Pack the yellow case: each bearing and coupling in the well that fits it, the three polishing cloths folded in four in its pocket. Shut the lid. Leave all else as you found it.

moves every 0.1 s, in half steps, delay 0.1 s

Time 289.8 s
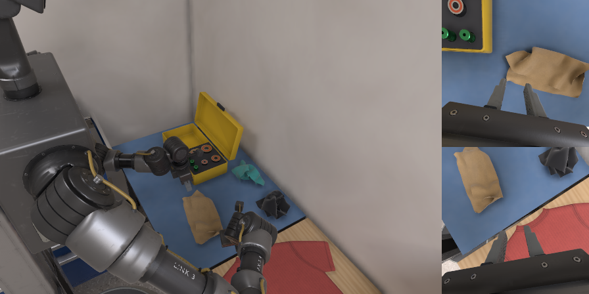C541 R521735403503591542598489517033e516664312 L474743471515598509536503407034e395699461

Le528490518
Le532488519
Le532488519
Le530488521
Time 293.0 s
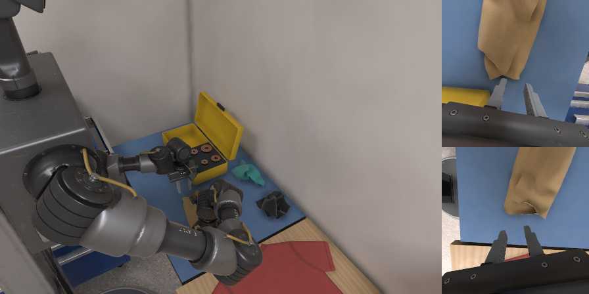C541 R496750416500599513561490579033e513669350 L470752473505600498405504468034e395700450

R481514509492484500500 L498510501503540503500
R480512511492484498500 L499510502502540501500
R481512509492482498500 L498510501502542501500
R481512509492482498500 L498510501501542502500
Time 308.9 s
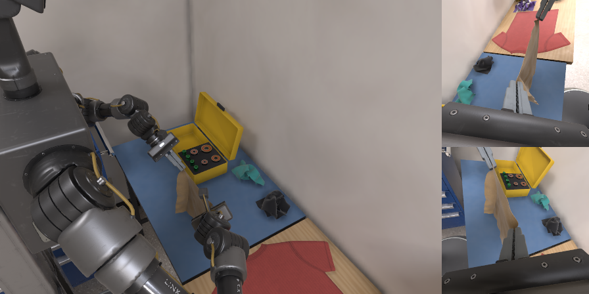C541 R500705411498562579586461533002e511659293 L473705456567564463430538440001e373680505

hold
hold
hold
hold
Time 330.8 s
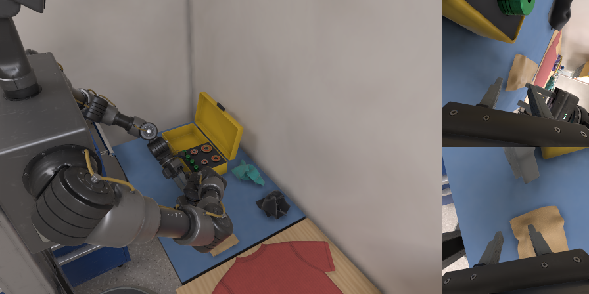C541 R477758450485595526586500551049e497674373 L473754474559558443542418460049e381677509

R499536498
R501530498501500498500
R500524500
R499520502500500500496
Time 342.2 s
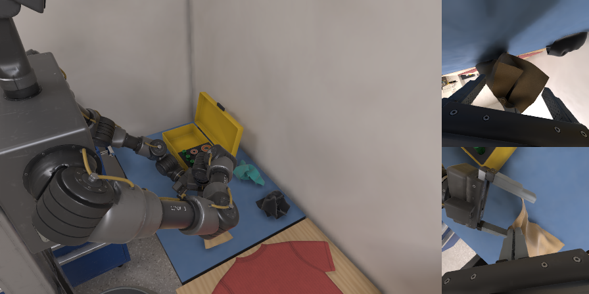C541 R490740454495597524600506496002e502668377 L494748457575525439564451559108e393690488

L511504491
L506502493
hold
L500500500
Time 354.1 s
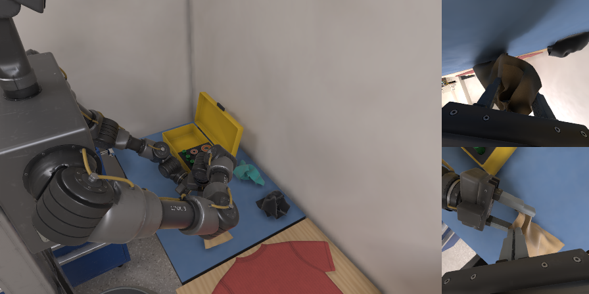C541 R490740454495597524600506496002e502668377 L495749455575525439564451559054e395690487

L499500502500500500490
L500500500500500500496
hold
hold
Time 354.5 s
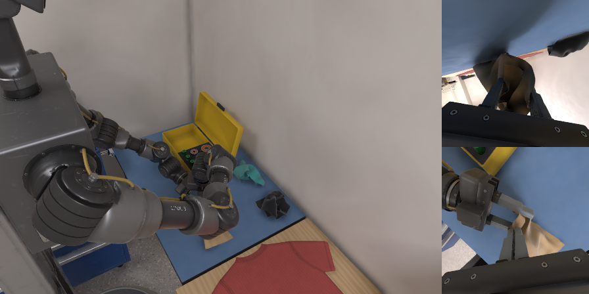C541 R490740454495597524600506496002e502668377 L495749456575525439564451559040e395690487

hold
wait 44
L500500500500500500490
L500500500500500500490
L500500500500500500490
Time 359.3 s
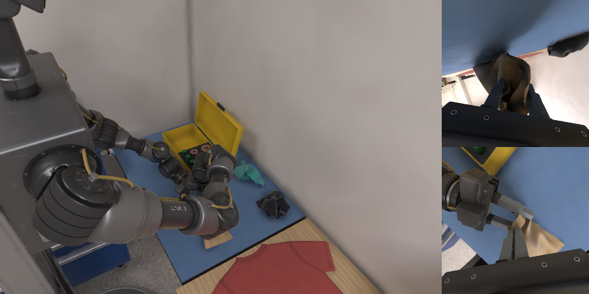C541 R490740454495597524600506496002e502668377 L495749456575525439564451559036e395690487

L500500500500500500490
L500500500500500500490
L500498500500500500490
L501498498500500500490
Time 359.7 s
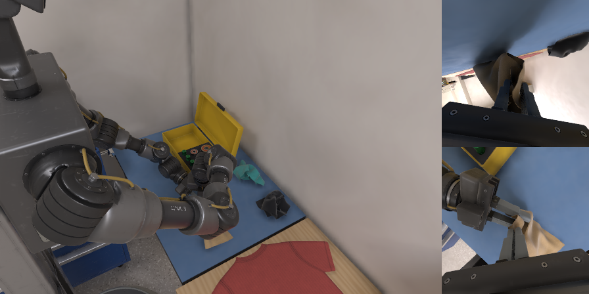C541 R490740454495597524600506496002e502668377 L496749456575525439564451559016e395690487

L500500500500500500492
L500500500500500500495
L500500500
hold
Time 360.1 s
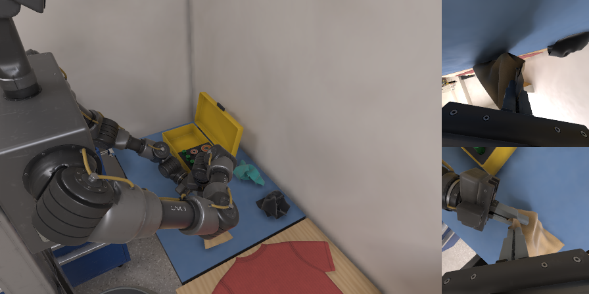C541 R490740454495597524600506496002e502668377 L496749456575525439564451559002e395690487

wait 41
R501500498500500500510
R501500498500500500507
hold
hold
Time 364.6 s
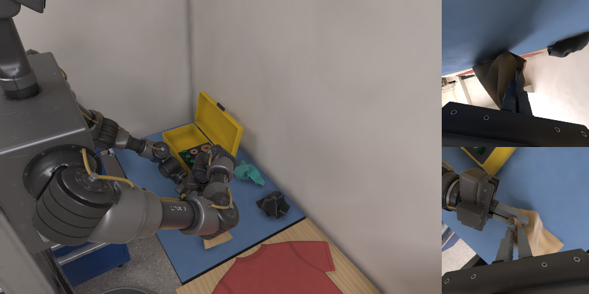C541 R490740454495597524600506496008e502668377 L496749456575525439564451559002e395690487

R498500499500500500508
hold
hold
hold
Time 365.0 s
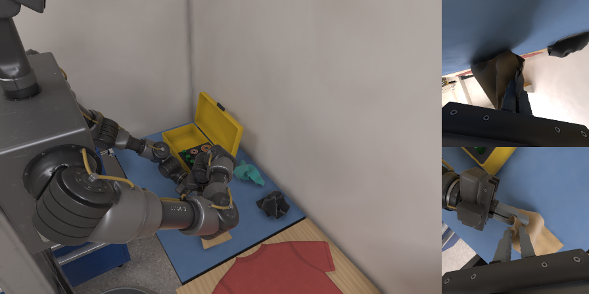C541 R490740454495597524600506496016e502668377 L496749456575525439564451559002e395690487

R503486497500500500503
R506462487e526476495
R514450473506498500503e551466473
R522456456515494500500e564474435
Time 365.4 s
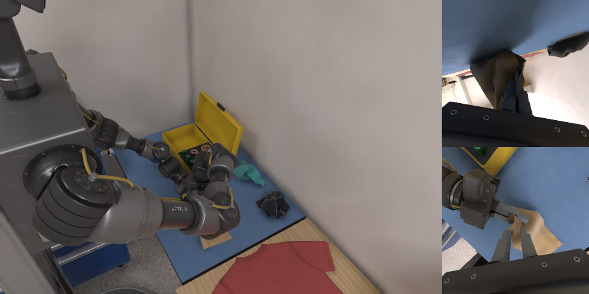C541 R490735453495597524600506496022e507665375 L496749456575525439564451559002e395690487

R532472444522490502500e557494398
R537480440528486504500
R541486435531486502504
R539488434531486502500
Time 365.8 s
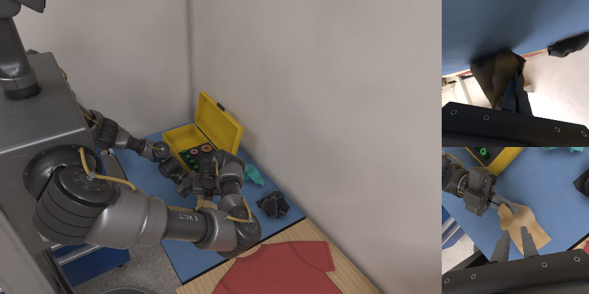C541 R496730443493593537600506503022e515664358 L496749456575525439564451559002e395690487

R538488436531486500503
R540488438533486501500
R540486436533486501500
R538486436531486500500
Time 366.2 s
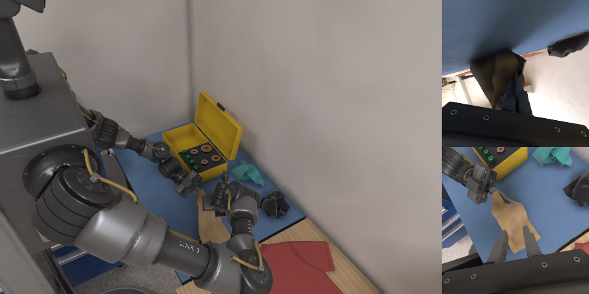C541 R504727430488583555599505514029e517666331 L496749456575525439564451559002e395690487

R537488442529486500504
R530490450527488501500
R526492459520490501500
R519492468516494502500
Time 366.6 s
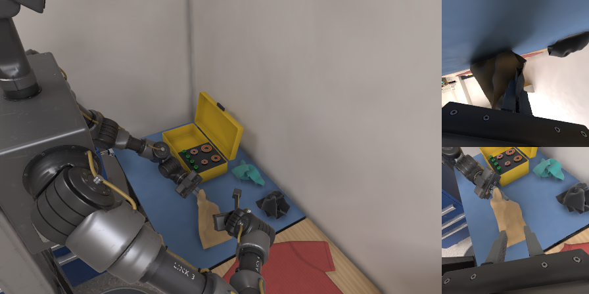C541 R512724417481569570597501525033e515664308 L496749455575525439564451559002e395690487

R514494479510496501500
R505500489
R501500498
hold
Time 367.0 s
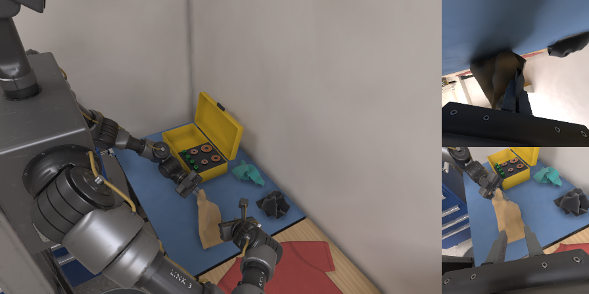C541 R515723413479565573596500528033e514663304 L496749456575525439564451559002e395690487

hold
hold
L498486506511498499500
L497472512522496496500
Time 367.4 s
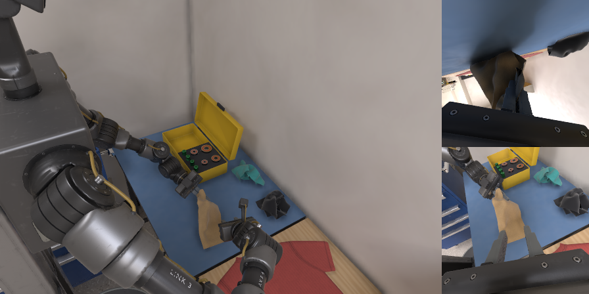C541 R514723414479565573596500528033e514663304 L496749456575525439564451559002e395690487

L495458517529492493500
L497452518531492492500
L497450518533492493500
L499450518535490495500e454496516
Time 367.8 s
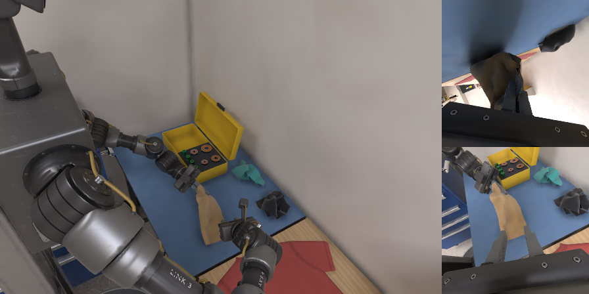C541 R514723414479565573596500528033e514663304 L495740459579534449560437550002e382691489

L500452516535490495500
L502452517535490495500
L500454515535490495500
L502452515535490495500
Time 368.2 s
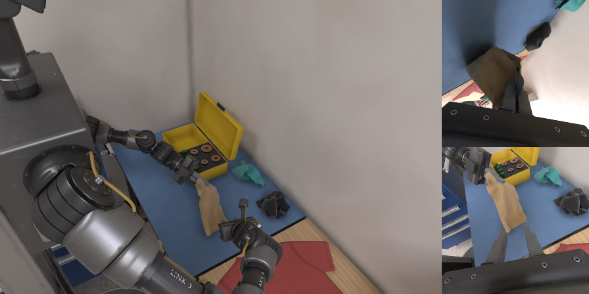C541 R514723414479565573596500528033e514663304 L495731463583543464554425537002e375690491

L502452515535490495500
L502452515535490495500
L500454516535490495500
L499452520534490497500
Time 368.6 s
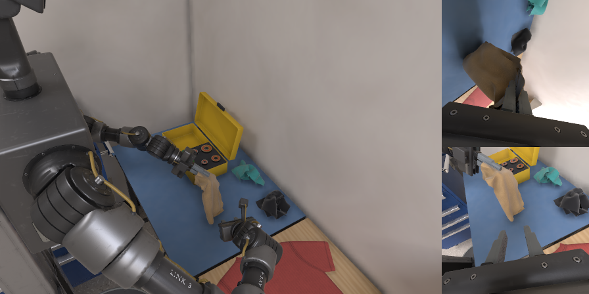C541 R514723414479565573596500528033e514663304 L495721466586547481550416520002e372690491

L497452526535488501500
L495450532534486505500
L492450537531484509500e508498502
L491450541531484509500e512500501
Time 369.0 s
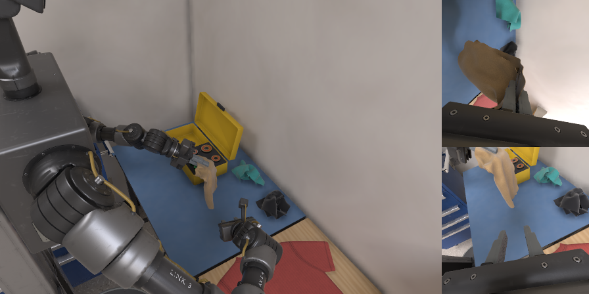C541 R514723414479565573596500528033e514663304 L494712471587550498550414506002e372690490

L491450541533484509500e515506492
L490450543533484509500
L489452547531484509500
L486460552526484509500
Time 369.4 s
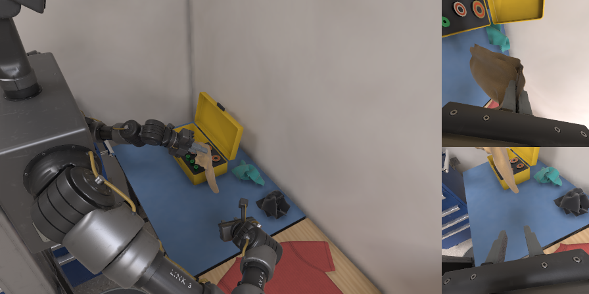C541 R514723414479565573596500528033e514663304 L492701480582554521556418491002e375692488

L476468566516482511500
L470474579505482512500
L471480583499482512500
L472482577497484510500
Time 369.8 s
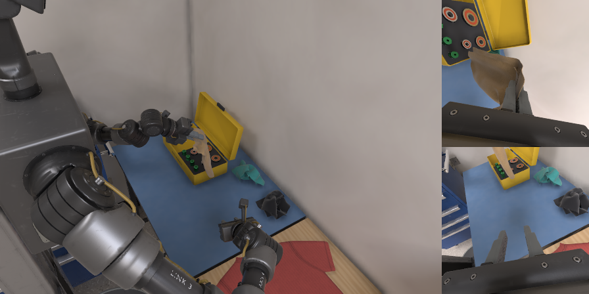C541 R515723413479565573596500528033e514663304 L487694493574558535564424491002e376692488

L471484575497486510500
R501500498502500501500 L466486578499484512500
R501500496 L461490581498484514500e570520395
L462486591497484512500e575502440
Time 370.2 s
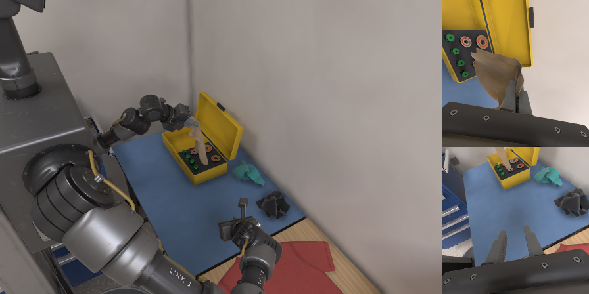C541 R514723414479564574596500528033e514663304 L481692506566563540569428499002e382699465

L460496591493484511500e579494453
L460496593490484508500e580484483
L459500590488484507500e577480498
L463502583486484505500e565478520
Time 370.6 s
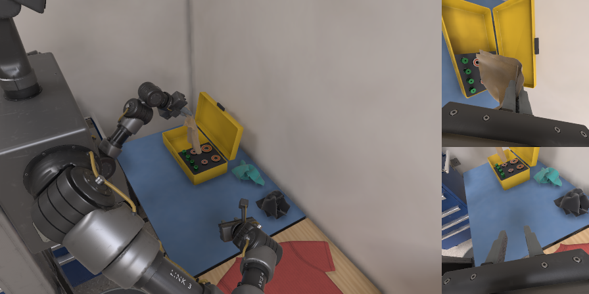C541 R514723414479564574596500528033e514663304 L473691524557570544574434509002e400698453

L461502587486484506500e548478544
L461504589486484506500e533478559
L459508588486484506500
L459518582486486506500
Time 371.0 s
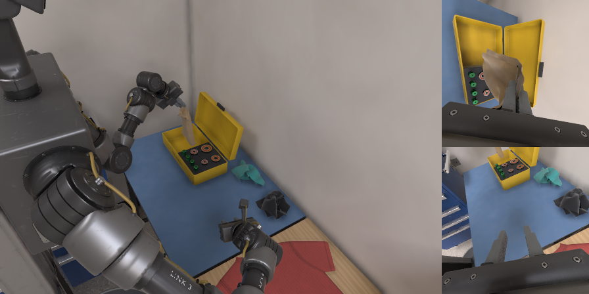C541 R515723413479564574596500528033e514663304 L465692541550576541575438524002e412693459

L459524572486486506500
L464534554485488508500
L470538540487490509500
L478534527490494506500
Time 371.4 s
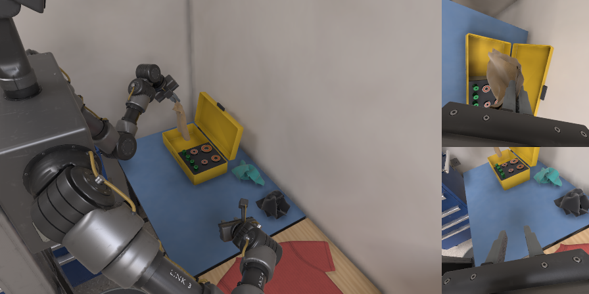C541 R514723414479564574596500528033e514663304 L457697555542583537575445537002e413690471

L484524520493496504500
L491514510
L497504503
hold
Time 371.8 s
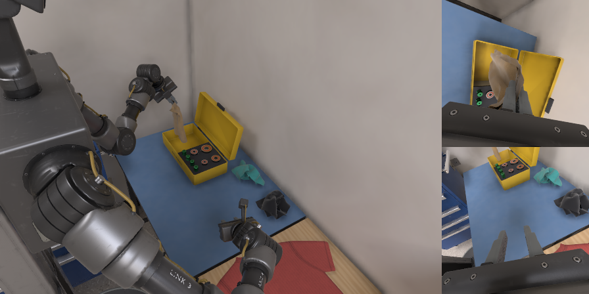C541 R514723414479564574596500528033e514663304 L454702560539586534575450542002e412689475

L501498498
hold
hold
hold
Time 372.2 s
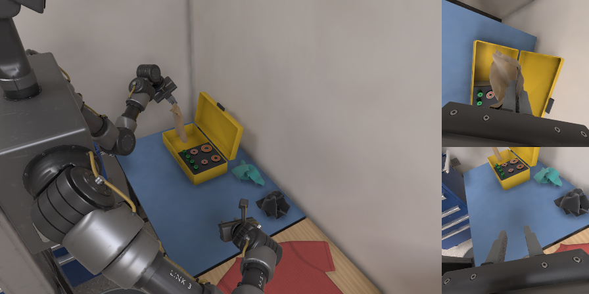C541 R514723414479564574596500528033e514663304 L454702560538586534575450542002e412690475

hold
hold
hold
hold
L493510496498500501500
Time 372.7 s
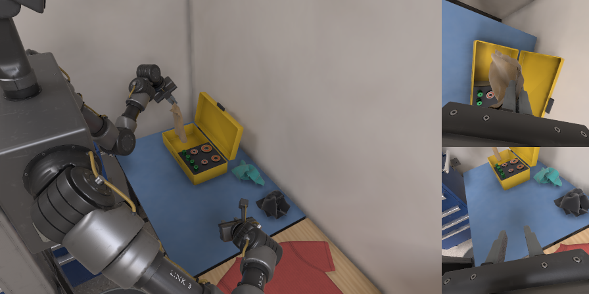C541 R514723414479564574596500528033e514663304 L454702560538586534575450542002e412690475

L484522489
L478534483495500503500
L478538483495500503500
L483542487495500505500
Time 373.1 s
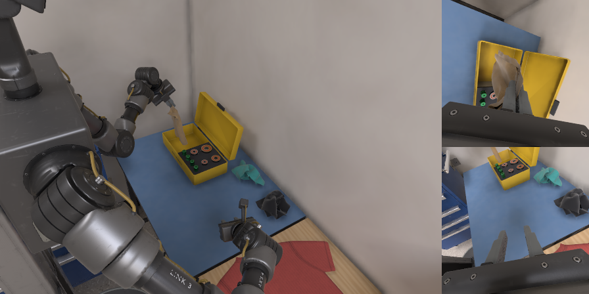C541 R514723414479564574596500528033e514663304 L451706558538587532576451543002e411691472

L491546493495500505500
L503546503
L514544508497500503500
L523538513
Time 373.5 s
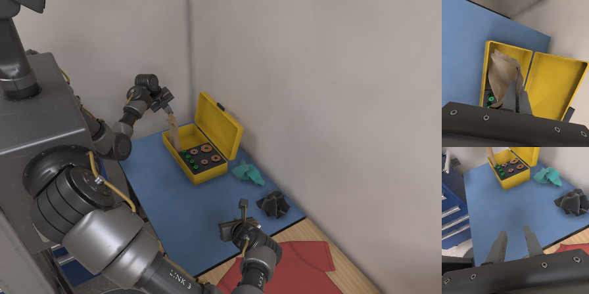C541 R514723414479564574596500528033e514663304 L450715557535589529577455545002e409692470

L529534516498500501500
L532530519498500501500
L532528519498500501500
L532530519498500501500
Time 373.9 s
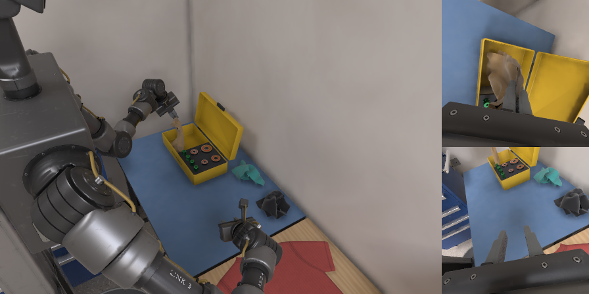C541 R514723414479564574596500528033e514663304 L455723560534590527578457546002e409691474

L532532519
L532530519498500499500
L531532517
L531532517498500501500
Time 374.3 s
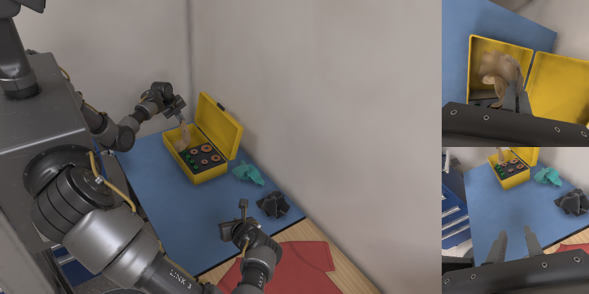C541 R514723414479564574596500528033e514663304 L462729564533591526578458546002e411688479

L528534518
L528530518
L527532516
L525526513
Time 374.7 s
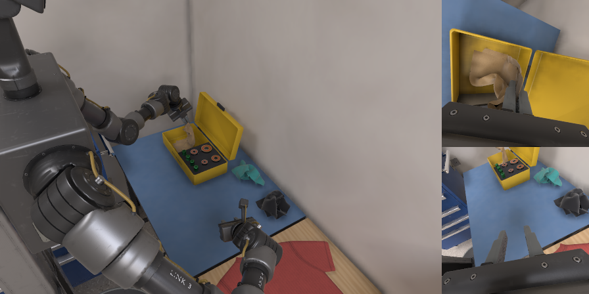C541 R514723414479564574596500528033e514663304 L468736568532591524579460547002e414684485

L522524512500500500500
L516518509
L511514507
L505506504
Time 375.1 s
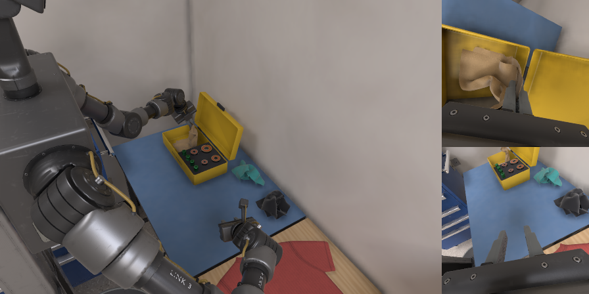C541 R514723414479564574596500528033e514663304 L472741570532591524579460547002e417680490

hold
hold
L500500500
hold
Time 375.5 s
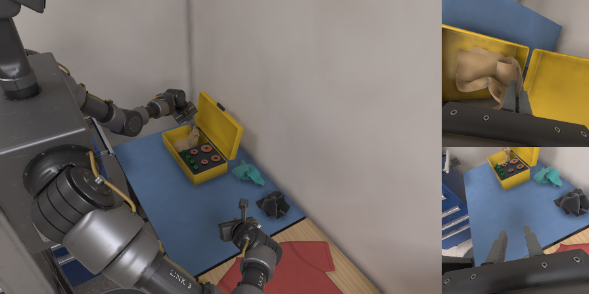C541 R514723414479564574596500528033e514663304 L473742571533591524578459547002e417679490

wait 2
L495510496
L489522493
L486534490
L484536491
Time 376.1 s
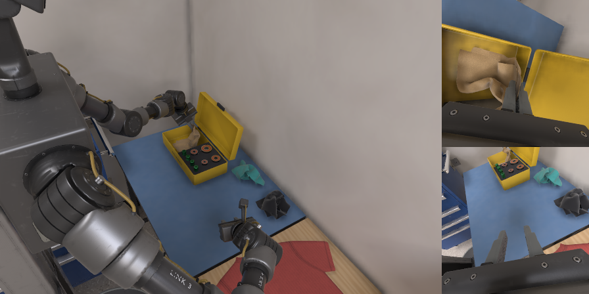C541 R514723414479564574596500528033e514663304 L472745570533591524578459547002e416680490

L482538491498502501500
L482536489
L480536488
L479536486
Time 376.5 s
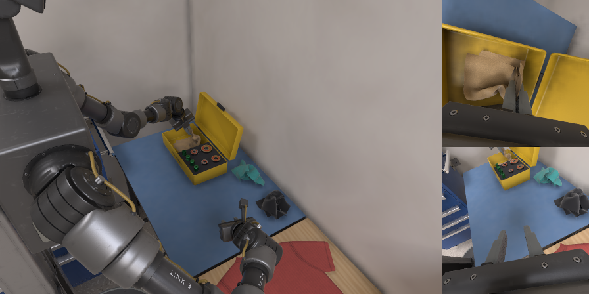C541 R514723414479564574596500528033e514663304 L468753568532592523579460547002e414682489

L477534487498500501500
L477530487
L478524488
L481520486
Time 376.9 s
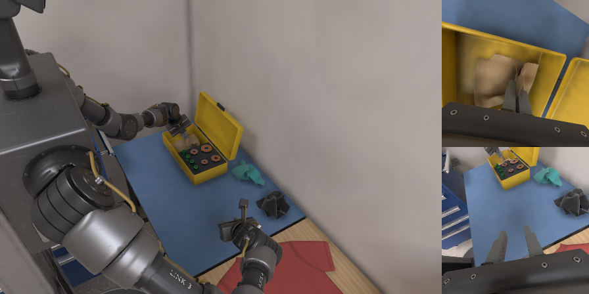C541 R514723414479564574596500528033e514663304 L464760565532592522579461547002e412684488

L484514489
L488510492
L493506496
hold
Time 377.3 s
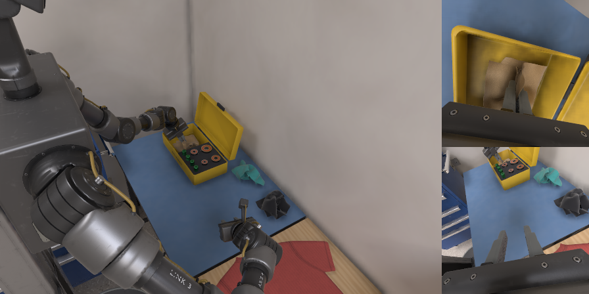C541 R514723414479564574596500528033e514663304 L461762563532592522579461547002e410686486

hold
L500500500
L498500499
L495502496498500501500
L491502493497500503500
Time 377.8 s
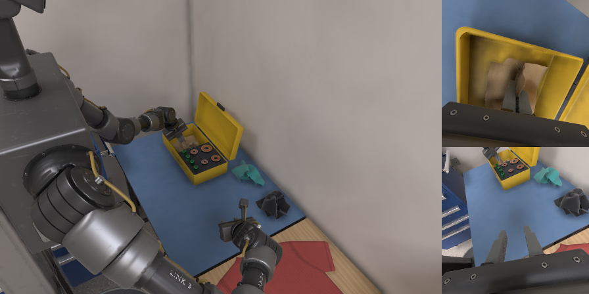C541 R514723414479564574596500528033e514663304 L460763563531592522579462547002e410686486

L491502495497500503500
L493502496497500503507
hold
L498500499
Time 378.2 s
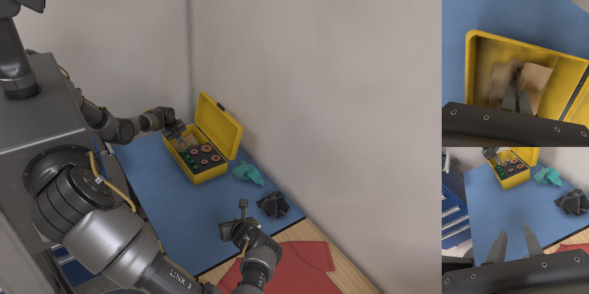C541 R514723414479564574596500528033e514663304 L459763562530593520580464548009e409686486

L498500499
L498500499500500500509
hold
L500496500
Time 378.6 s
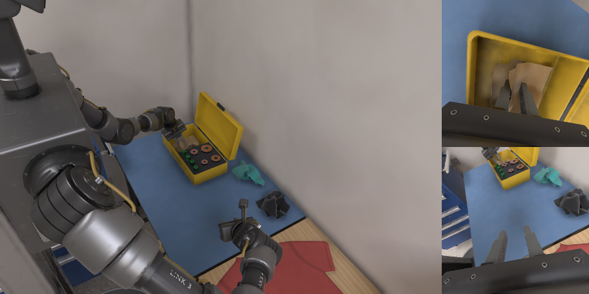C541 R514723414479564574596500528033e514663304 L459763562529593520580465548018e409686486

L500482500
L499464498500500500507
L497450495
L494442492500500500504
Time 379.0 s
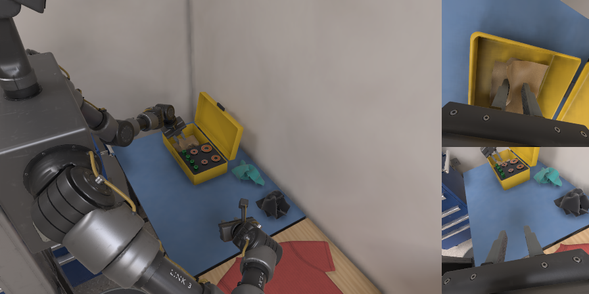C541 R514723414479564574596500528033e514663304 L459757562530593520580464548025e409688483

L492440490
L494438486
L496442478502504501500
L499446473505510504504
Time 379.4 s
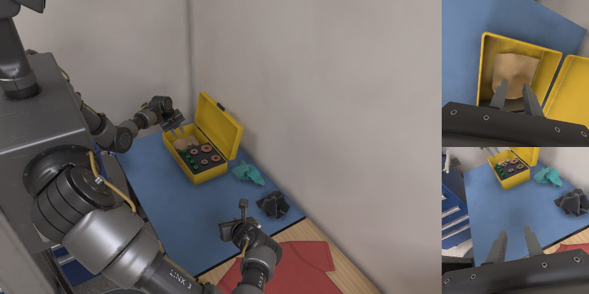C541 R514723414479564574596500528033e514663304 L457746559530593520580464548029e409690478

L503450466505514504500
L503454466505516504500
L504460470506514502500
L503468474506512502500
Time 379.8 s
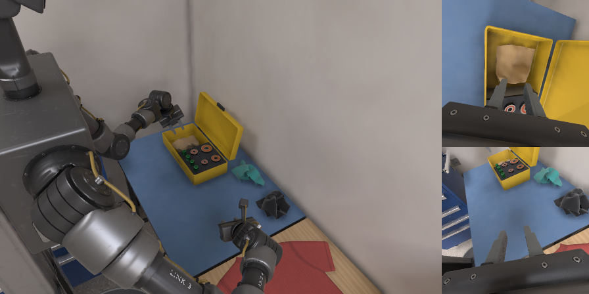C541 R514723414479564574596500528033e514663304 L458735552530593521586464537033e406693471

L504474478504508501500
L502482484501506502500
L500490492
L501496498500502500500
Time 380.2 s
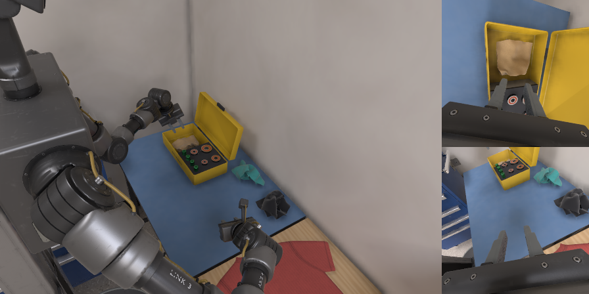C541 R514723414479564574596500528033e514663304 L458731549529593522588465533033e405694469

hold
hold
hold
L500498500502502501500
L503494503506508502500
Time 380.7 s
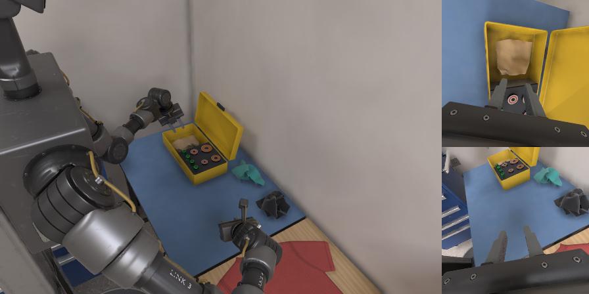C541 R514723414479564574596500528033e514663304 L458731549530593522588464532033e406694469

L509486507513520504500
L518478509521534508500
L528470510530550512500
L537462508539564517500
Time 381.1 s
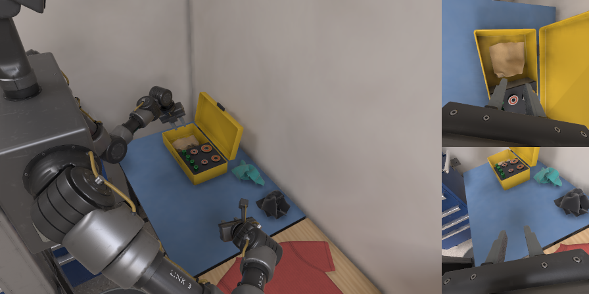C541 R514723414479564574596500528033e514663304 L462726550530591528594467506033e403694472

L545456502547578519500
L556452493553592525500
L572444480563604528500e474494534
L601418474575608523500e478486548
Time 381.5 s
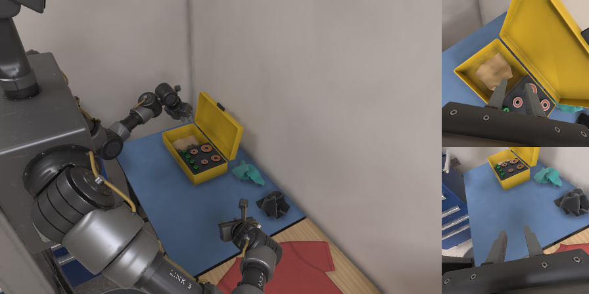C541 R514723414479564574596500528033e514663304 L471718550535585539585488449033e399693476

L635374471578598505500e494472567
L665316465572582478500e514450593
L677272445562572455500e528430607
L665258413550572445500e531412614
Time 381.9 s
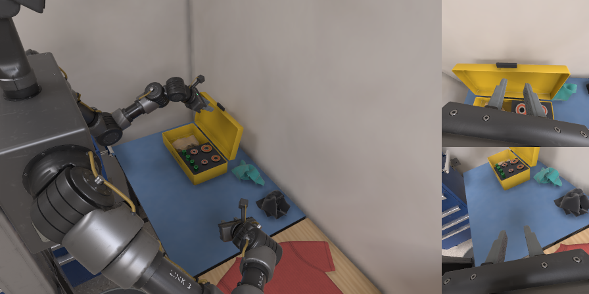C541 R514723414479564574596500528033e514663304 L500689543564560547539528412033e397688490

L629280380539576449500e521400612
L586320356532578461500e509392608
L542370348523580475500e498388599
L503420355517576490500e488386590
